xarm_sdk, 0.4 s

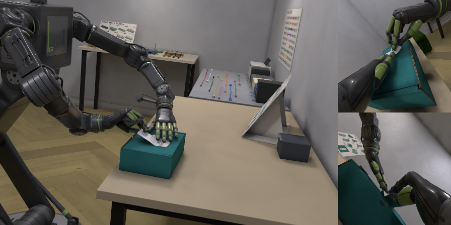R 491 -113 869, 90 3 -44, 41 34 85, 0, tips 15 43 124, 24 49 125, 5 50 125, -10 43 56, -22 42 51. L 534 -27 800, 7 -28 -96, -25 93 -28, 30, tips 56 -104 74, 26 -144 96, 4 -153 102, -18 -145 98, -40 -123 85. Base. Camera 794 -1383 1293, -16 95 -26, 97 20 11
right.set_servo_cartesian([490.5, -112.6, 869.5, 117.5, 17.1, 100.7])
right.set_gripper_position(0)
right.move_thumb(15.1, 42.7, 123.5)
right.move_index(23.9, 48.6, 125.2)
right.move_middle(5.1, 50.2, 124.7)
right.move_ring(-10.3, 42.9, 55.8)
right.move_little(-22.2, 42.1, 51.0)
left.set_servo_cartesian([534.5, -27.3, 799.8, -163.4, 0.0, -165.1])
left.set_gripper_position(262)
left.move_thumb(55.8, -103.9, 74.4)
left.move_index(26.5, -143.7, 96.5)
left.move_middle(4.4, -153.4, 102.2)
left.move_ring(-18.0, -144.8, 97.8)
left.move_little(-40.2, -122.6, 85.0)
base.move(0.0, 0.0, 0.0)

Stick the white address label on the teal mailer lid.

right.set_servo_cartesian([491.3, -112.6, 869.0, 117.5, 17.0, 100.7])
right.move_thumb(20.1, 58.6, 116.7)
right.move_index(20.7, 39.3, 121.4)
right.move_middle(5.0, 43.0, 121.1)
right.move_ring(-10.7, 42.2, 56.3)
right.move_little(-21.8, 42.1, 51.1)
left.set_servo_cartesian([534.5, -24.8, 817.3, -164.1, 0.0, -165.3])
left.set_gripper_position(240)
left.move_thumb(56.0, -104.1, 74.5)
left.move_index(27.5, -140.0, 100.2)
left.move_middle(4.4, -152.8, 102.7)
left.move_ring(-18.2, -144.5, 97.0)
left.move_little(-40.2, -122.7, 84.9)
base.move(0.1, 0.0, 0.0)
